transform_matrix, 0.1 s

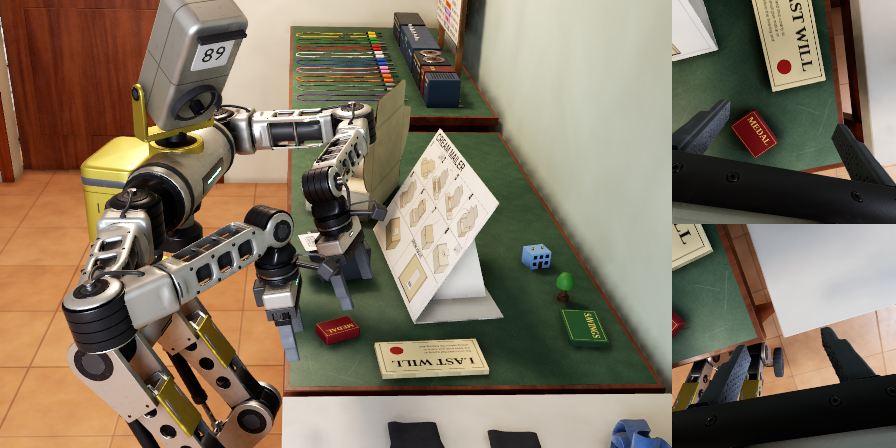R 338 -279 147, 20 3 -98, 15 -99 0, 76. L 408 -77 138, 35 -5 -94, -14 -99 0, 110. Base. Camera 600 -1370 915, -16 88 -44, 98 19 3
right matrix: 0.969 0.151 0.195 0.338 0.149 -0.989 0.025 -0.279 0.197 0.004 -0.980 0.147; gripper: 0.076
left matrix: 0.928 -0.137 0.347 0.408 -0.129 -0.991 -0.047 -0.077 0.350 -0.001 -0.937 0.138; gripper: 0.110
base: 0.000 0.000 0.000

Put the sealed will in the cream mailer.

right matrix: 0.969 0.151 0.195 0.338 0.149 -0.989 0.026 -0.278 0.197 0.004 -0.980 0.147
left matrix: 0.930 -0.102 0.354 0.419 -0.097 -0.995 -0.034 -0.078 0.355 -0.003 -0.935 0.134
